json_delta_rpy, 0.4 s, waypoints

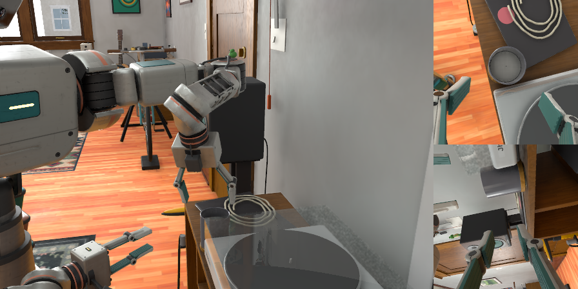R 281 262 66, -1 100 1, 0 1 -100, 38. L 388 387 177, -10 33 -94, 87 49 8, 108. Camera 1008 -253 601, -65 70 -31, 74 68 -1

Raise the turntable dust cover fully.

{"right": {"position": {"x": -0.2, "y": 0.0, "z": -0.2}}, "left": {"position": {"x": 38.4, "y": -58.1, "z": 5.8}, "rotation": {"roll": 5.2, "pitch": -0.7, "yaw": -20.1}}}
